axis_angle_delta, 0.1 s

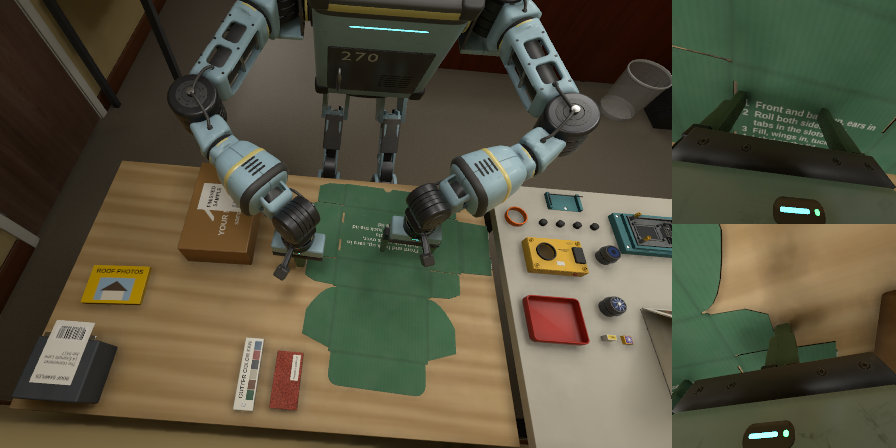R 574 -167 12, 1 1 -100, -8 -100 -1, 0. L 527 91 15, 1 0 -100, -8 -100 0, 100. Base. Camera 893 -110 805, -48 3 -88, -4 100 5

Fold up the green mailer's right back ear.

right position: 0.2 0.8 -0.1; rotation: 0.82 0.25 0.51 0.4
left position: 0.0 0.0 -1.2; rotation: 0.26 0.96 0.07 0.2; gripper: 10.0
base: 0.0 0.0 0.0
